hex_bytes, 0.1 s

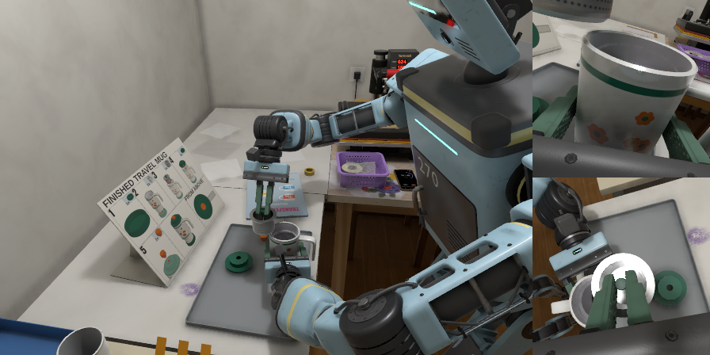R -29 525 735, -13 84 -52, -97 -1 23, 11. L 24 661 741, -3 15 99, 100 0 3, 83. Base. Camera 755, -2 51 86, 100 4 0

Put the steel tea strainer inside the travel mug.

79B78D7CD7F680180EFFF7FE8067FF80080080056F800800800
